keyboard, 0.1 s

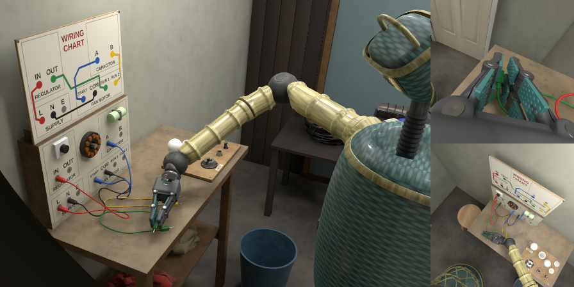R -141 852 1054, -18 33 -93, -98 0 19, 11. Camera 907, 2 48 88, 100 -5 0

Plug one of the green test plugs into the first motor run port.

> d1 r12 w19 e6 x5
